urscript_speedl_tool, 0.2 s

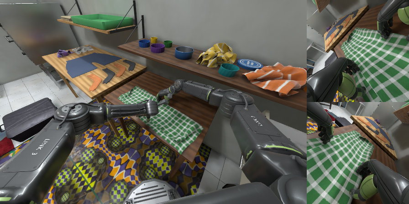R 71 561 554, 0 100 -1, -83 1 56, 52, tips 15 13 124, 21 80 125, 4 81 125, -13 80 121, -28 83 109. L -56 564 413, 0 100 -1, 56 -1 -83, 52, tips 15 -13 124, 21 -80 125, 4 -81 125, -13 -80 121, -28 -83 109. Base. Head -10 45. Camera 1335, 0 71 71, 100 0 0

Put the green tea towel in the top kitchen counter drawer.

speedl(in_tool([0.000, -0.005, 0.015, 0.00, 0.00, 0.00]), a=5) # right
rq_move(116) # right
set_thumb([0.000, 0.000, 0.000]) # right
set_index([0.000, 0.000, 0.000]) # right
set_middle([0.000, 0.000, 0.000]) # right
set_ring([0.000, 0.000, 0.000]) # right
set_little([0.000, 0.000, 0.000]) # right
speedl(in_tool([0.000, -0.001, 0.013, 0.00, 0.00, 0.00]), a=5) # left
rq_move(118) # left
set_thumb([0.000, 0.000, 0.000]) # left
set_index([0.000, 0.000, 0.000]) # left
set_middle([0.000, 0.000, 0.000]) # left
set_ring([0.000, 0.000, 0.000]) # left
set_little([0.000, 0.000, 0.000]) # left
set_base([0.000, 0.000, 0.00])
set_head([0.00, 0.00])
